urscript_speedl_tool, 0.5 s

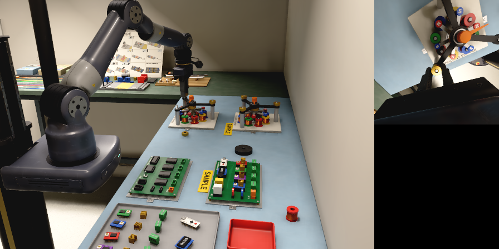R -25 444 1492, 1 100 1, -36 1 -93, 24. Base. Camera 540, -1 37 93, 100 3 0

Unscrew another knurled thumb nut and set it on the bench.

speedl(in_tool([0.000, 0.001, -0.001, 0.00, 0.01, -2.23]), a=5)
rq_move(255)
set_base([0.000, 0.000, 0.000])
